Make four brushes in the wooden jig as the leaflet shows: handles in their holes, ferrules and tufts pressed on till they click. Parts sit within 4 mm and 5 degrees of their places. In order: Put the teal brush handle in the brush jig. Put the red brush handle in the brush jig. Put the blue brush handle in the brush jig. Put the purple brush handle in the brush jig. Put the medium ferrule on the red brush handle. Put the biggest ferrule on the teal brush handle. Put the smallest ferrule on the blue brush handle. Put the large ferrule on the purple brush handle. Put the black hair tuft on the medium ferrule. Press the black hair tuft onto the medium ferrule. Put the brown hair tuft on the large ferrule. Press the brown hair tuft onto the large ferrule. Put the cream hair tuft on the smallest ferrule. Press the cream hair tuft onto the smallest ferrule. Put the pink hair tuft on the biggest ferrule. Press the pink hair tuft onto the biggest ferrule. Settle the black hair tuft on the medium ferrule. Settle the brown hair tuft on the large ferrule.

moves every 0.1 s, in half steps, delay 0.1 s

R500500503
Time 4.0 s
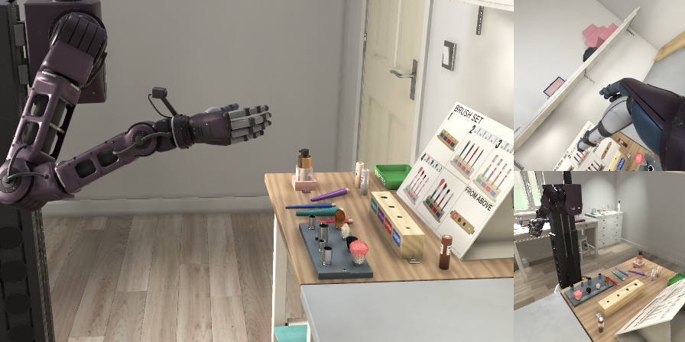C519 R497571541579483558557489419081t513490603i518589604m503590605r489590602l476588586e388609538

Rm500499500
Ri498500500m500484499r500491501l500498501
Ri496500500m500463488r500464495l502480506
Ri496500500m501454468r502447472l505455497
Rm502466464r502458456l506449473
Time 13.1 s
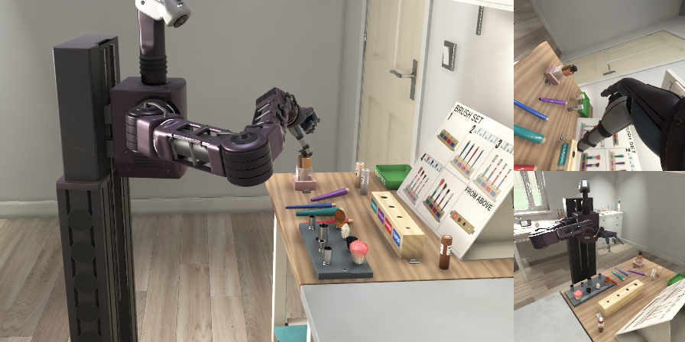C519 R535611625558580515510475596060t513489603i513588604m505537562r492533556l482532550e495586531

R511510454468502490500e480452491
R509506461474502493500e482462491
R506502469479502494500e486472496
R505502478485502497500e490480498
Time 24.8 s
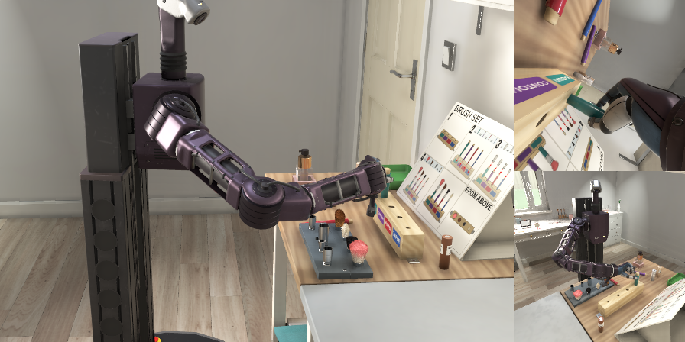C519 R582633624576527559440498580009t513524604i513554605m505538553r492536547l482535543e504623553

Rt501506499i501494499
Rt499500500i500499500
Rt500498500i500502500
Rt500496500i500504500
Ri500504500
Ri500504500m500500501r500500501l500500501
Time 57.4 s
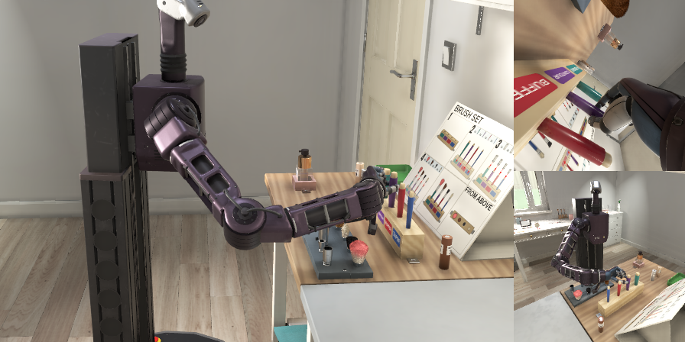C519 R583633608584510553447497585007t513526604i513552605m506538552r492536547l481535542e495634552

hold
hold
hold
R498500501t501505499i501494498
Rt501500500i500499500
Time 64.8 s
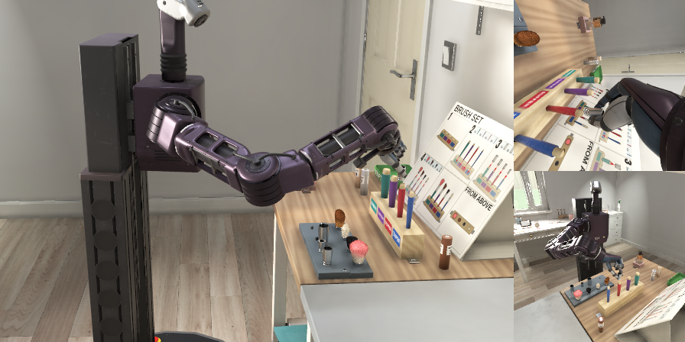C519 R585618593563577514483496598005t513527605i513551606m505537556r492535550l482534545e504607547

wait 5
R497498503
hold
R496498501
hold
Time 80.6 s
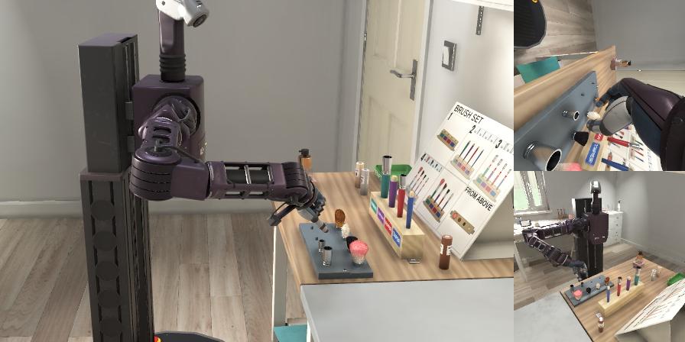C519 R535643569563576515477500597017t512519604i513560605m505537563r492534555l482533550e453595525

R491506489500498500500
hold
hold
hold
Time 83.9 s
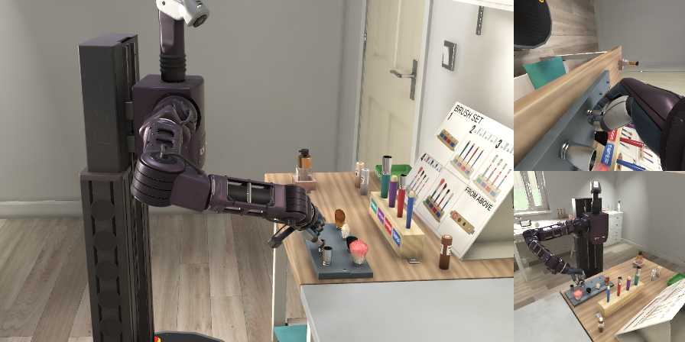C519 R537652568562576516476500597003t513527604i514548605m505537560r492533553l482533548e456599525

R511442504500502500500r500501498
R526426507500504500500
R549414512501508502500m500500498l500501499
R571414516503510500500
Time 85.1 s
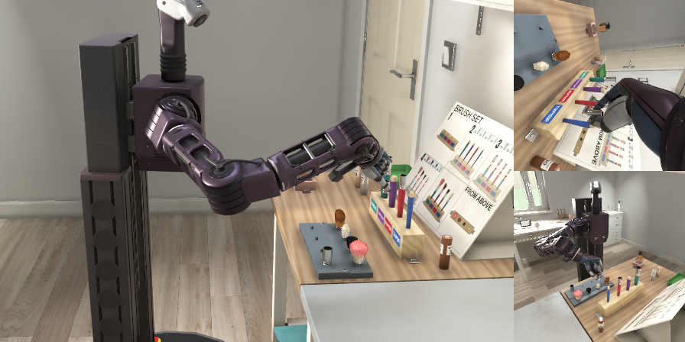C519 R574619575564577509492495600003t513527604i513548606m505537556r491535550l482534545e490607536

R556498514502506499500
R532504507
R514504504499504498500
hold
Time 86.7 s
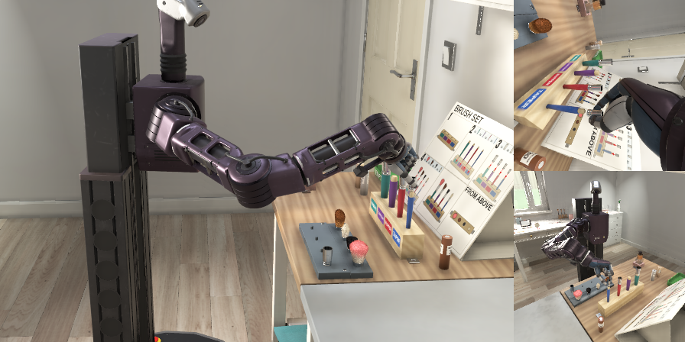C519 R586619577564577506498494600003t513527604i513548606m505537556r491535550l482534545e500607543

R498514504t502506499
R497516503500500497500
R497516503
R498514501
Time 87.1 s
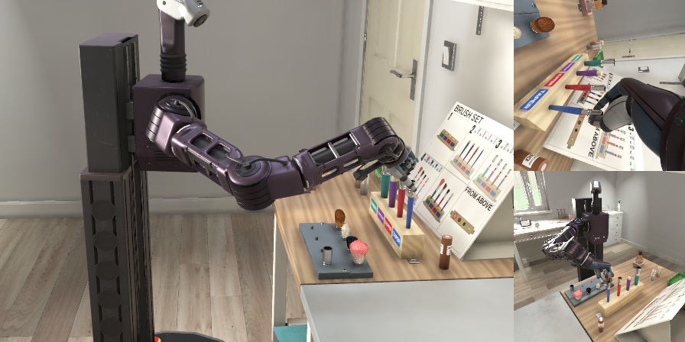C519 R586622578565576506498494600003t514527604i513548606m505537556r491535550l482534545e499609543

R498508501
hold
hold
hold
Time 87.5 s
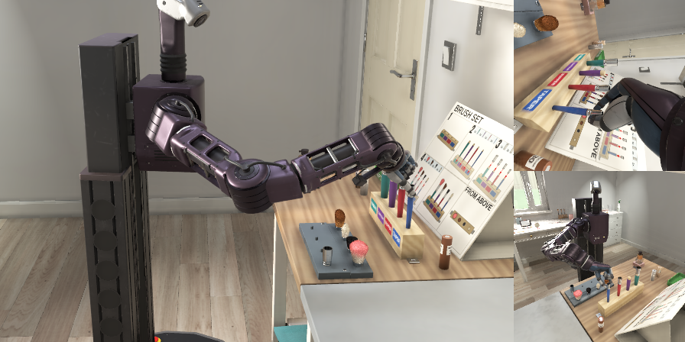C519 R586623578565576506498494600003t514527604i513548605m505537556r491535550l482534545e499609543

Rt500509497i501492497
Rt501517494i503484493
R498506501t503525489i505476488m500500499r500500499l500500499
R498512501t503525489i505475487m500500498r500501498l500500498
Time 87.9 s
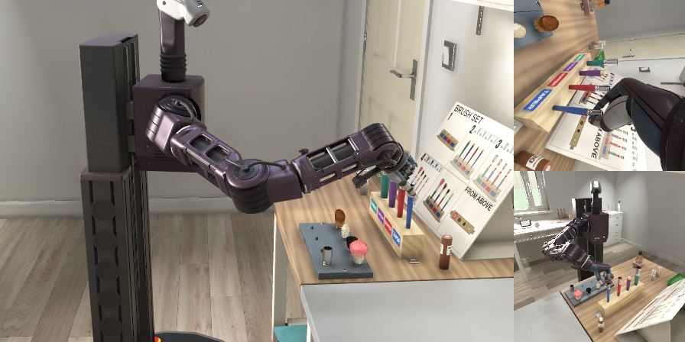C519 R586623578565576506498494600002t513528604i514548605m505537556r491535550l482534545e499609543

R498512501
R500508503m500501498r500501498l500501499
Rl500501499
hold
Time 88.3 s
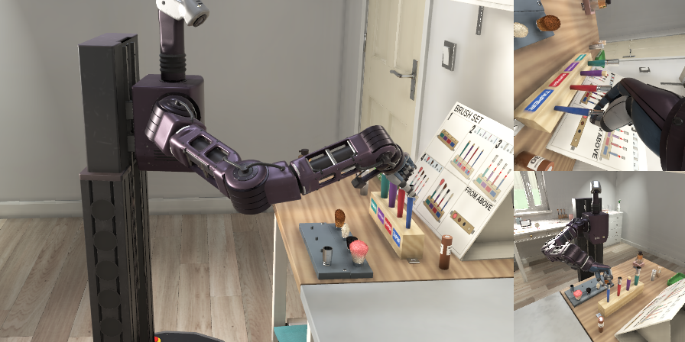C519 R586624578565575506498494600001t511529604i513547605m505538554r491536548l482535543e498610543

hold
Rt503513496i502487495
Rt501500500i500499500
Rt500498500i500502500
Rt500496500i499504500
Rt500495500i499506500m500500502r500500501l500499502
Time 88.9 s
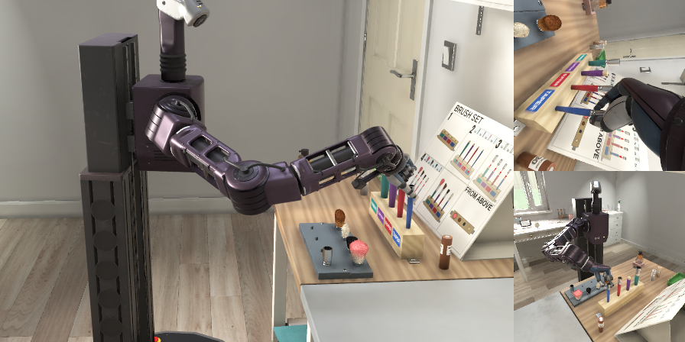C519 R586625578565576506498494600005t511527604i513550606m505538553r492536547l482535543e498610543

Rt501495500i499506499m500497504r500497503l500499503
Rt501498501i500504500m500499503r500498505l501498505
Rt501500500i500501500m500498504r500499503l500500503
R493492501t501499500i500502500m500499503r500500502l500500502
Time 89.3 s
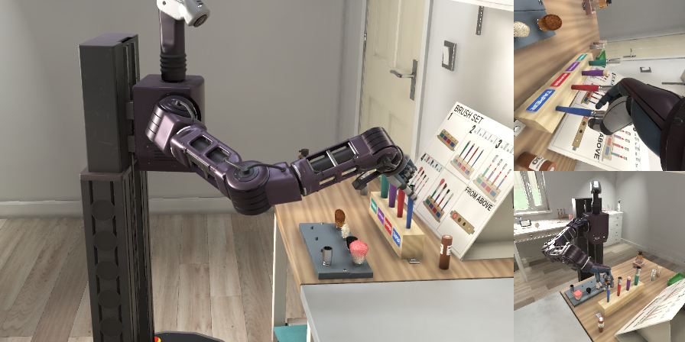C519 R586625578565576506498494600011t512522604i513555605m505536556r492534550l482534546e498610543

R482484500m500499503r500500502l500500501
R462482492498498501500t500494500i500506500m500500502l500500501e470488476
R439492480498496501500r500500502l500500501e448490463
R418510467498492501500m500501501r500500502e425496453
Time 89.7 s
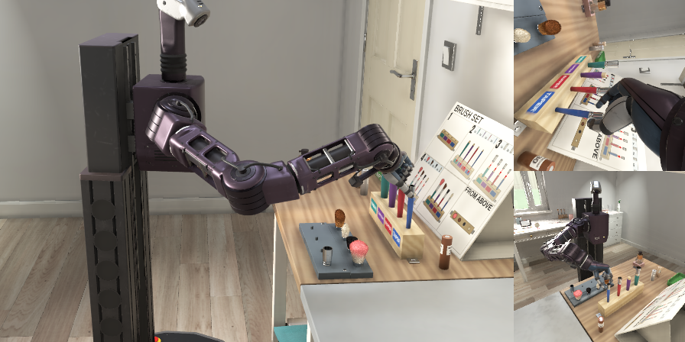C519 R583623577565576506498495600014t513520604i513558605m505535560r492534553l481534548e496609541

R405528454497490500500m500501502l501500501e407500450
R400538448497488500500m500501502r500500501l501499501e398494452
R396544446496488501500
R396544446496488501500
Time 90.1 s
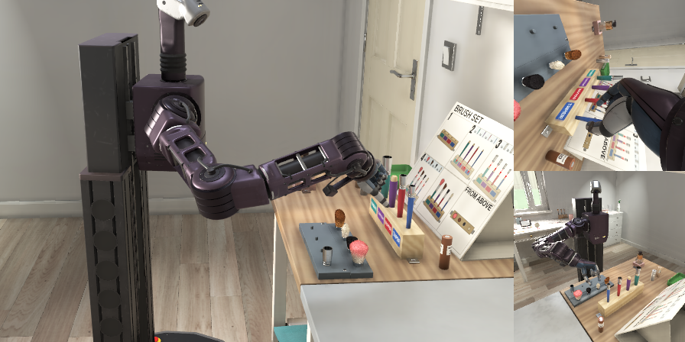C519 R565628568565576508492496600020t512516604i513562605m505536562r492534555l482533550e475608530

R396544446496488501500
R401542447496488501500
R407540450497488503500
R423532460498490501500
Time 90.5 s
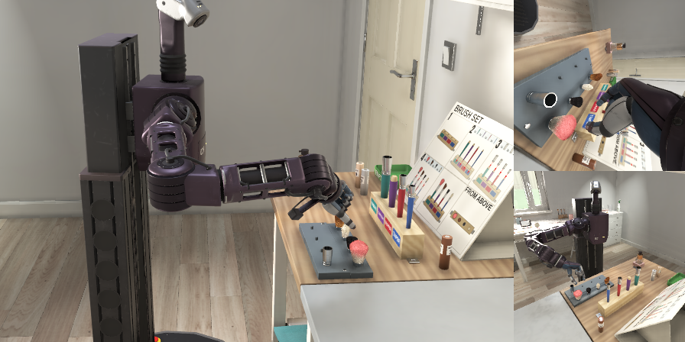C519 R548636559564576510485499599020t512516604i513562605m505536562r492534555l482533550e460601526

R443524469498492501500
R467514483
R485508494
R496502501
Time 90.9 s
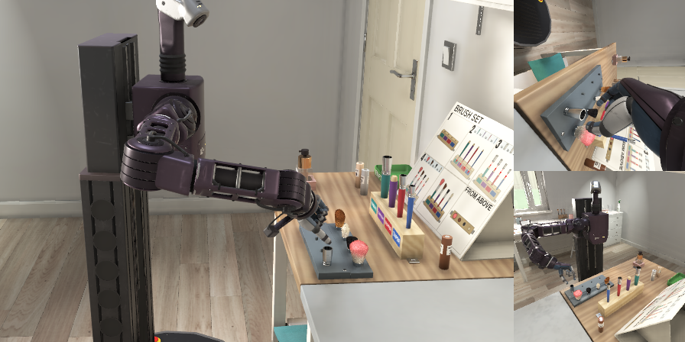C519 R536640552563576513480500598020t512516604i513562605m505536562r492534555l482533550e451592525

hold
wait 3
R503500500
hold
hold
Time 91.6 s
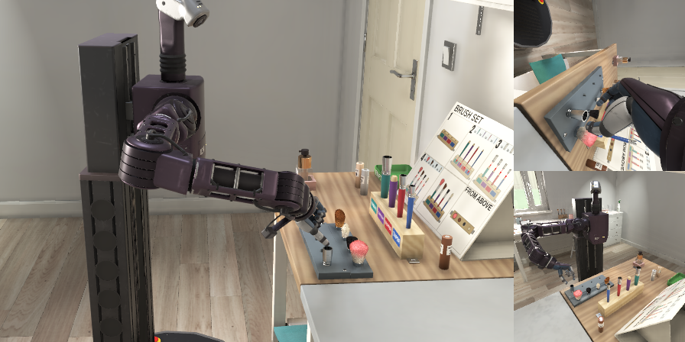C519 R535641552563577513480500598020t512516604i513562605m505536562r492534555l482533550e451592525

hold
R504510505
R508522504
R513536503
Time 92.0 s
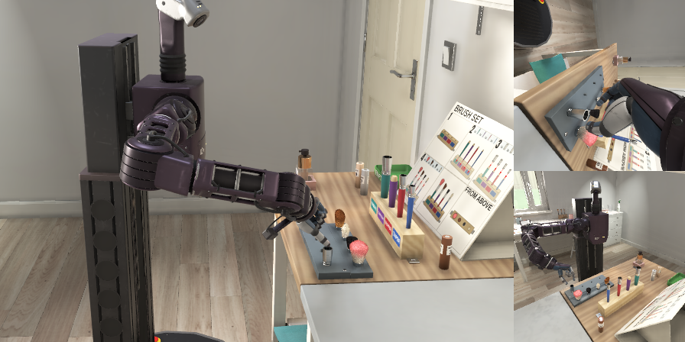C519 R536642552563577513480500598020t512516604i513562605m505536562r492534555l482533550e451592525

R514542501
R511540504
R508530504
R505516503
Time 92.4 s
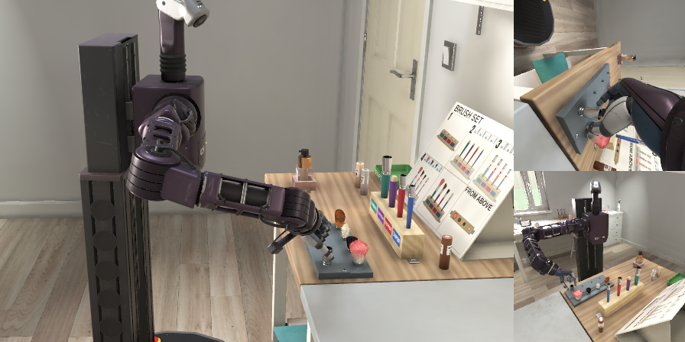C519 R538649552563577513480500598020t512516604i513562605m505536562r492534555l482533550e454597525

hold
hold
Rt500505500i500495500
hold
Rt500505500i500495500
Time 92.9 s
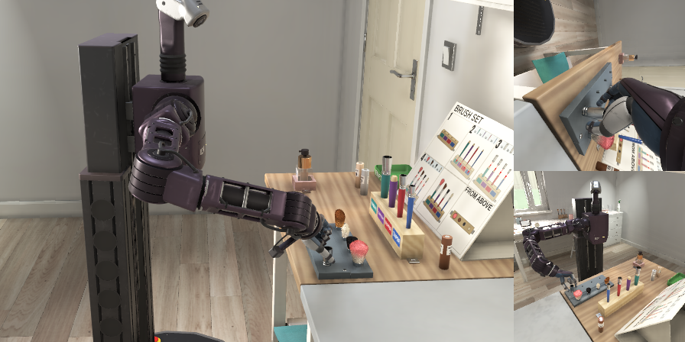C519 R539651552563577513480500598019t512517604i513561605m505536562r492534555l482533550e455598525

Rt500504500i500495500
Rt500504500i500495500
Rt500504500i500495500
Rt500504500i500495500
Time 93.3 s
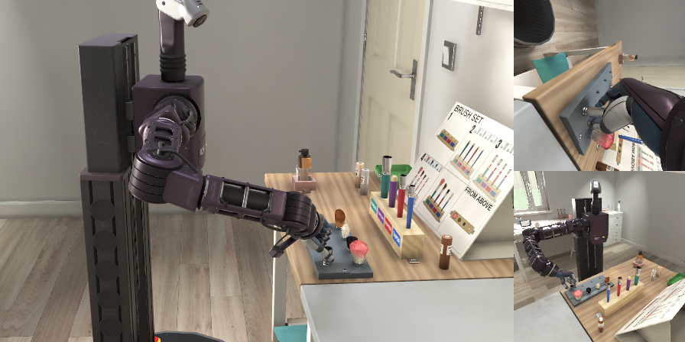C519 R539651552563577513480500598010t512523604i513555605m505536562r492534555l482533550e455598525

Rt500502499i500497499
R500496503t501505499i501494498m500500498r500500498l500500498
R498486501t501505498m500500497
R500468503t501507498i501493498r500500497
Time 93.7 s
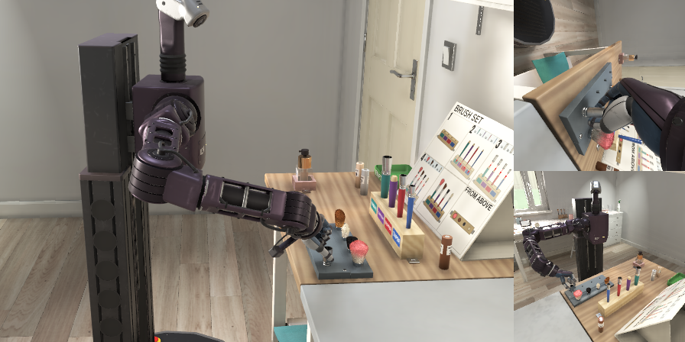C519 R539651552563577513480500598008t512524604i513553605m505536562r492534555l482533549e455598525

R506444510i501494499m500500497l501500498
R516424523r500500498
R532412541m500500497r500501498l500501498
R547414560503502500500
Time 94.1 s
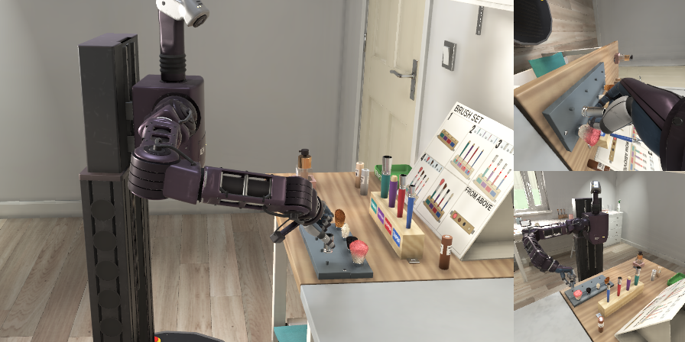C519 R540641554563577513480500598007t513525604i513552606m506537558r492534552l483533547e454597525

R562428578
R573444590e588544518
R576460598500502500500e601542528
R578468599e605530535
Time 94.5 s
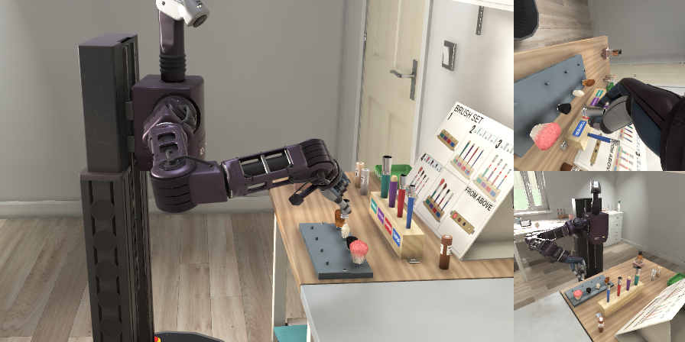C519 R550628567563577513481499598007t513525604i513552606m506537556r492534550l482534546e466604527

R577474602502502499500
R577474602502502499500
R576474601
R575474599502502499500
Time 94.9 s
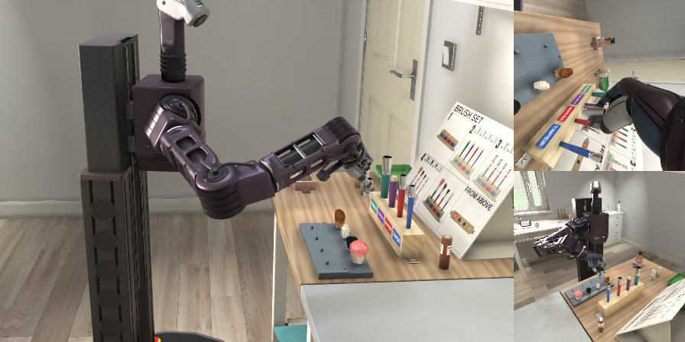C519 R565622586563577513482498598007t513525604i513553606m506537556r492534550l482534546e487609535

R571478595502502499500
R563486585502502499500
R549496566
R531502544
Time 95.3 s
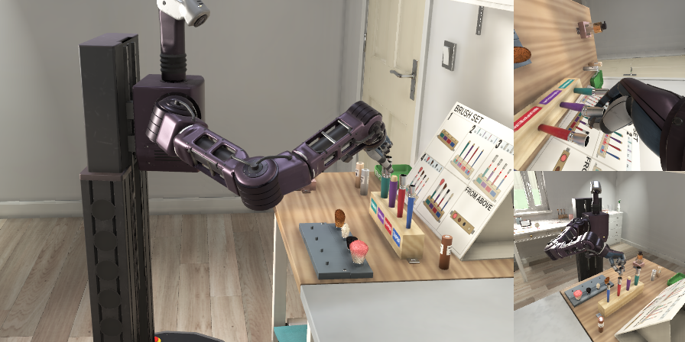C519 R579618603563577513483498599007t513525604i513553606m506537556r492534550l482534546e504609548

R515504521
R505504509
hold
hold
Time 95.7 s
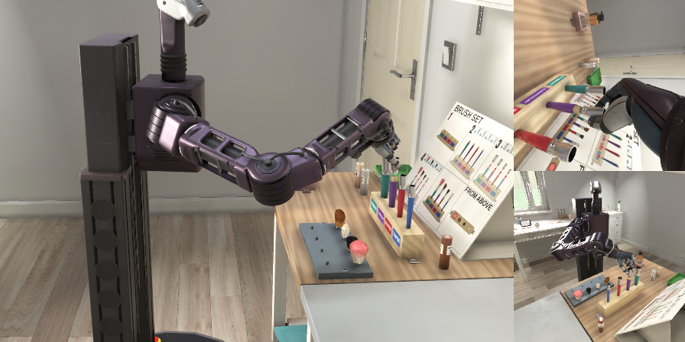C519 R584618609563577513483498599007t513525604i513553606m506537556r492534550l482534546e509609553

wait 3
R497498503
hold
R496498501
hold
hold
